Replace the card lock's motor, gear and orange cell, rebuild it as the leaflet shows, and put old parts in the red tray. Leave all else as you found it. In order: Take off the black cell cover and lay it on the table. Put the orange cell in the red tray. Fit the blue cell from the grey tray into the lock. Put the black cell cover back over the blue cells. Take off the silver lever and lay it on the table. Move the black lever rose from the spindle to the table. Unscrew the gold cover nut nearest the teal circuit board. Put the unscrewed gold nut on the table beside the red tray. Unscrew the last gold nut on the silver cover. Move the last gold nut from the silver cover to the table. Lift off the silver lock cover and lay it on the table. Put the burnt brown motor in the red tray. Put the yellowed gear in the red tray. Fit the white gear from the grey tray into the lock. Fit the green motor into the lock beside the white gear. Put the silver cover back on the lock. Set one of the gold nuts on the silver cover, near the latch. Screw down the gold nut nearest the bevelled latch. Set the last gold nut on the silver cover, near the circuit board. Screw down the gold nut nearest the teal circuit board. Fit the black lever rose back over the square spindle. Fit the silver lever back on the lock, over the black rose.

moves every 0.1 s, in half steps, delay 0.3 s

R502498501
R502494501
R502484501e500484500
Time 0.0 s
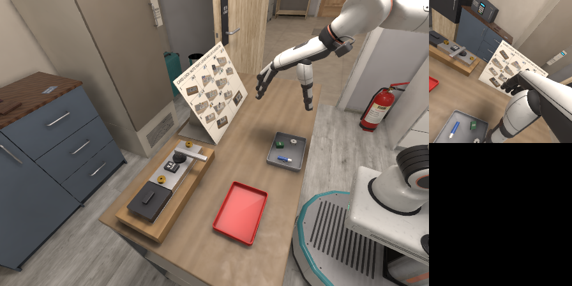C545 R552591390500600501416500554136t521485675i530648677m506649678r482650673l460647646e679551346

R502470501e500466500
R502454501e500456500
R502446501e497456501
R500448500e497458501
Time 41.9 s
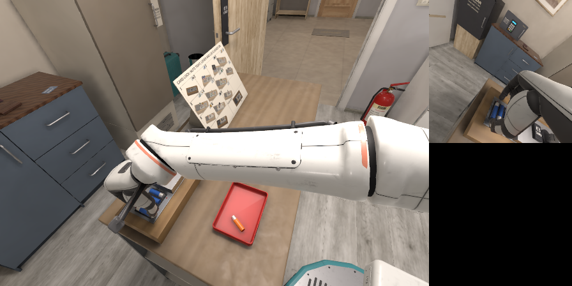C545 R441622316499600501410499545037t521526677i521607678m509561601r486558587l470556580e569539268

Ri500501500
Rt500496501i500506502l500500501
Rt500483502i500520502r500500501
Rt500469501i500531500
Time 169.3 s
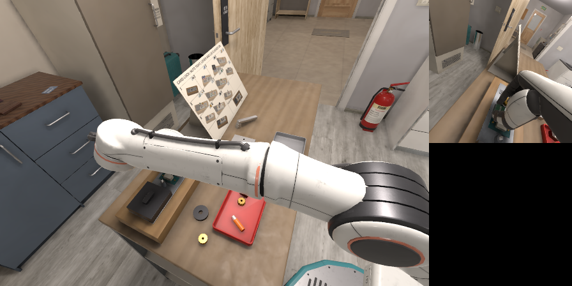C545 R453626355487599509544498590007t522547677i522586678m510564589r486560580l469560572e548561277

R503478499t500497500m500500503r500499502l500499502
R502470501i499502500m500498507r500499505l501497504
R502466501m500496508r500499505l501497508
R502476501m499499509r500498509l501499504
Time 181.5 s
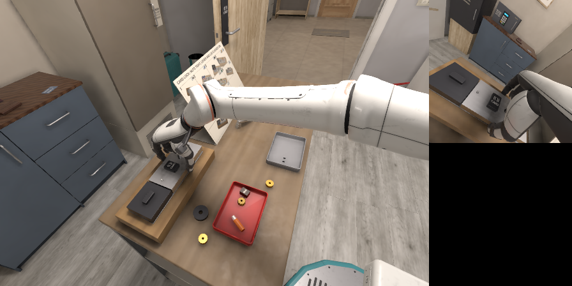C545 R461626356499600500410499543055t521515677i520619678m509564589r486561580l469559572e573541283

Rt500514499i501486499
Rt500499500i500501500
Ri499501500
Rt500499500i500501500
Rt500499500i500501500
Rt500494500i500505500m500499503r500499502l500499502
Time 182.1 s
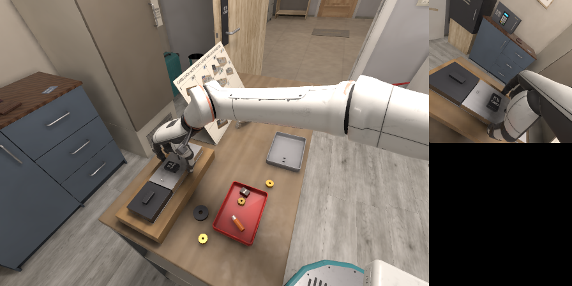C545 R461626356499600500410499543059t521513676i520621678m509564589r486561580l469559572e573541283

Rt500488500i500511500m500499508r500500505
R501496498i501512500m500497511r500498505l501497507
Rt500494500i501505500m500499510r500495506l501498504
Rt501499500i501499500m500500508r500497506l502497505
R502498501r500498505l501498504
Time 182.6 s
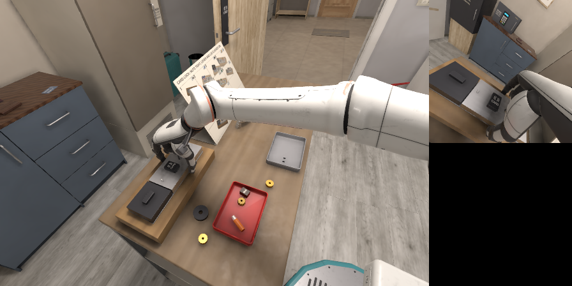C545 R461627356499600500410499543074t521502677i520632678m509562597r486560584l469557575e573541283

R502488501t500506500i500496500m500500503r500501506l501500506
R503470499t500512500i500491500l500501504
R505450498t500512500i500488500
R513434498500498500500t500511500i500488500
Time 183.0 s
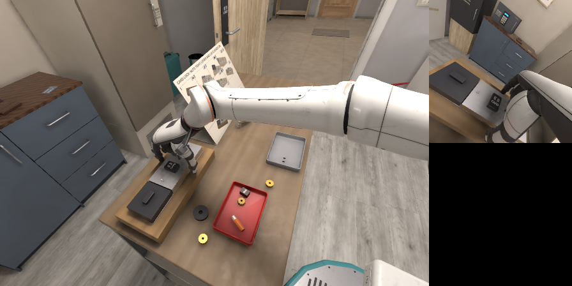C545 R461626356499600500410499543074t522501677i521631678m509562604r486556590l470554581e573541283

R533438497500494500500t500510499i500488496
R565454493500492500500t500510494i500488489
R587478489500492500500t500510487i501488482
R597498488501492498500t500508485i502489483
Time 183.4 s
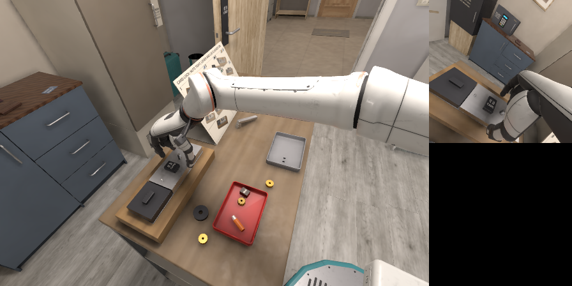C545 R462615355499600500409499542053t522515677i521617678m509562605r486557594l470555584e577538281

R599516489499490497500t500503491i502490490
R597526488497490496500t502505490i501497496
R596530490497490496500t502506493i501497499
R594532489497492496500t501505495
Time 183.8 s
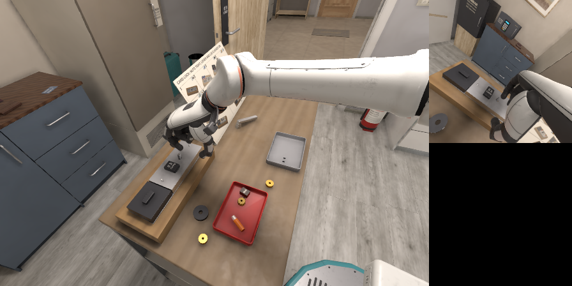C545 R484612353498600501406498535030t522529661i523599657m509562605r486557594l470555584e590530274

R591536490499492497500
R594540489499490497500t500502500
R590540489496490498500
R590542489497492496500t501503499i500499500
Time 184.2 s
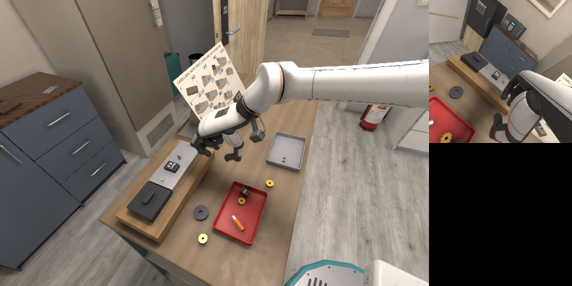C545 R501618351499600501404499530023t523534655i524596656m509562605r486557594l470555584e600527268

R587542489499492497500t501507498i501495499m500500497r500500497l500500498
R580540490499492497500t500502500i499499500m499500500r500499500l501500500
R570538492497492496500i499501501m500500501r500500501l500500501
R561534492497494496500
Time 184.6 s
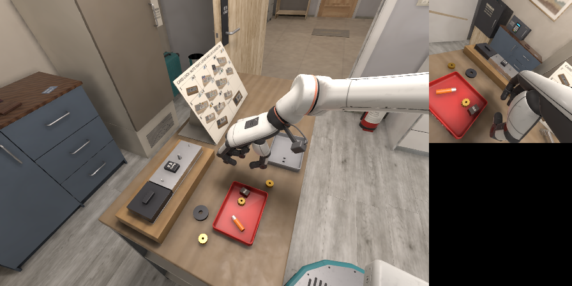C545 R521627348499600501403499523021t524537654i525595656m509562605r486557594l470555584e607525263

R551528493499496497500
R541522495499496497500
R527514496
R512506499
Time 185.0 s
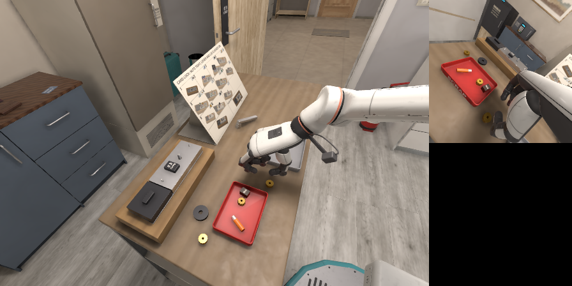C545 R535635346500600500402500518019t524538655i524595657m509562605r486557594l469555585e609524262

R503500499
hold
hold
hold
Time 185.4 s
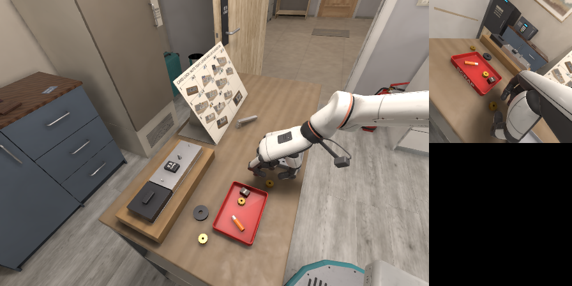C545 R540638345500600500401500517019t524538655i524595657m509562605r486557594l469556585e610524262

hold
R498500499
hold
hold
hold
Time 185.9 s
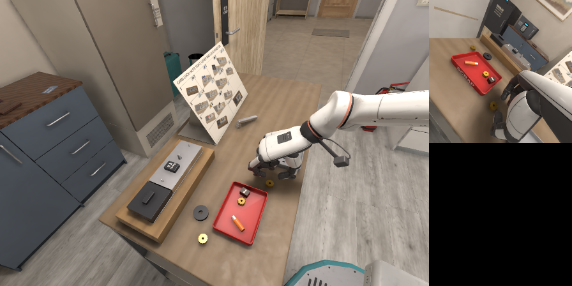C545 R540638345501600500401501517019t524538655i524595657m509562605r486557594l469556585e609525262

R498514490
R493528483
R496532486502498501500
R500522496
R501516498500500500500
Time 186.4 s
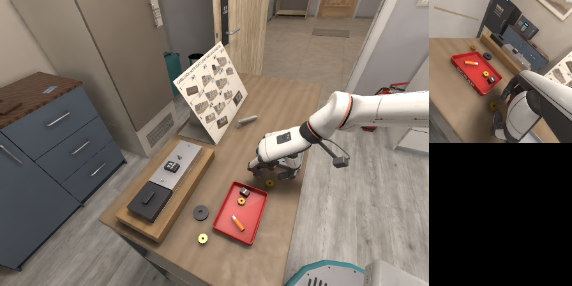C545 R539640344501600500401501517019t524538655i524595657m509562605r486557594l469556585e609525262

R501514498
hold
hold
hold
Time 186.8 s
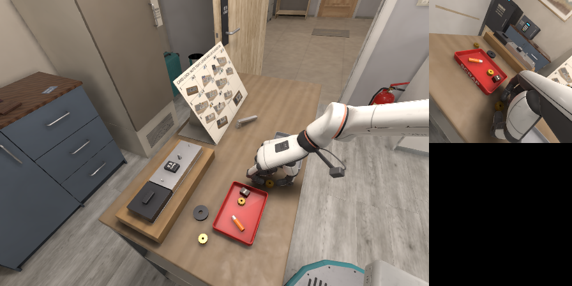C545 R539645343501600500401501516019t524538655i524595657m509562605r486557594l469556585e608525264

Rt500503500i500497500
Rt501505500i501495500
Ri501495500
Ri501495500
Rt500502500i500495500
